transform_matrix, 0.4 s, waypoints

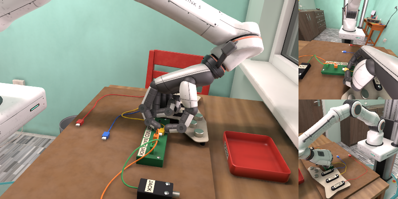R 590 3 797, -13 -45 -88, -97 26 1, 0, tips 24 50 154, 26 79 157, 10 62 90, -14 59 81, -31 59 73. Base. Camera 621 -515 1106, -12 91 -40, 99 15 6
matrix: -0.226 -0.966 -0.128 0.590 -0.855 0.259 -0.449 0.003 0.467 0.008 -0.884 0.797; gripper: 0.000; thumb: 0.024 0.050 0.154; index: 0.026 0.079 0.157; middle: 0.010 0.062 0.090; ring: -0.014 0.059 0.081; little: -0.031 0.059 0.073
base: 0.000 0.000 0.000

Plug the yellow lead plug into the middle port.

matrix: -0.253 -0.959 -0.130 0.589 -0.877 0.284 -0.388 0.004 0.409 0.016 -0.912 0.802; thumb: 0.025 0.059 0.151; index: 0.028 0.070 0.152; middle: 0.009 0.062 0.090; ring: -0.015 0.061 0.080; little: -0.030 0.059 0.073
